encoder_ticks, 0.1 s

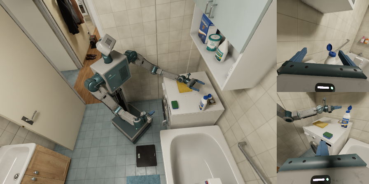R joints 15 -9 103 -117 100 -64, 528 9 221, 2 94 -35, 100 -2 0, 0. L joints 12 35 84 -122 5 -18, 727 513 241, 100 2 4, 2 -100 9, 110. Torso joints 879. Camera 959 -436 1305, -51 38 -77, 72 67 -14
2221,1949,3221,717,3190,1323,0,2184,2448,3009,658,2109,1847,110,879

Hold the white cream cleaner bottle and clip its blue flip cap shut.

2222,1954,3220,722,3189,1323,0,2187,2348,2967,788,2000,1610,110,878
